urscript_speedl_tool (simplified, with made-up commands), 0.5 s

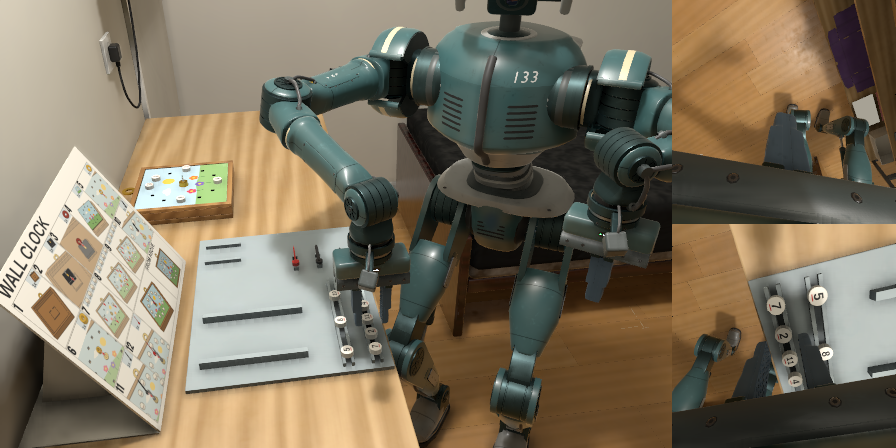R 38 633 758, 0 100 1, -99 0 -14, 31. L 352 542 692, 0 100 1, -83 0 55, 0. Base. Camera 690, -1 52 85, 100 3 0

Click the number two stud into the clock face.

right: speedl(in_tool([0.003, 0.000, 0.049, -0.02, 0.02, 0.00]), a=5)
right: rq_move(183)
left: speedl(in_tool([0.000, 0.000, 0.000, 0.00, 0.00, 0.00]), a=5)
left: rq_move(255)
set_base([0.000, 0.000, 0.000])
